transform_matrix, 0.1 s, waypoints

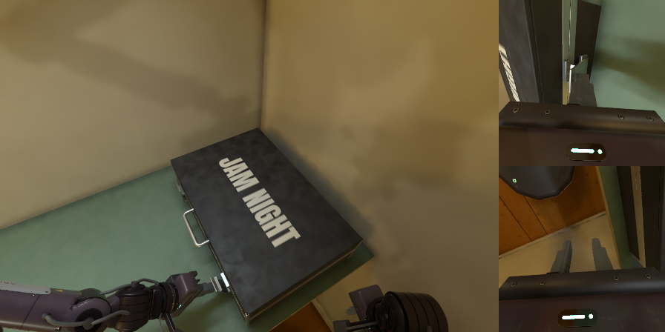R 271 -199 142, 13 5 -99, 91 40 14, 31. L 298 148 82, 46 -54 -71, -46 54 -71, 0. Base. Head 10 48. Camera 130 15 767, 66 11 -74, 17 -99 0
right matrix: -0.406 0.905 0.125 0.271 0.914 0.402 0.053 -0.199 -0.002 0.136 -0.991 0.142; gripper: 0.031
left matrix: -0.761 -0.457 0.460 0.298 -0.649 0.540 -0.536 0.148 -0.003 -0.707 -0.708 0.082; gripper: 0.000
base: 0.000 0.000 0.000
head: 0.173 0.837

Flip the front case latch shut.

right matrix: -0.405 0.906 0.122 0.271 0.914 0.401 0.056 -0.199 0.002 0.134 -0.991 0.142
left matrix: -0.764 -0.458 0.454 0.301 -0.645 0.539 -0.542 0.144 0.003 -0.707 -0.707 0.084; gripper: 0.003
head: 0.161 0.839
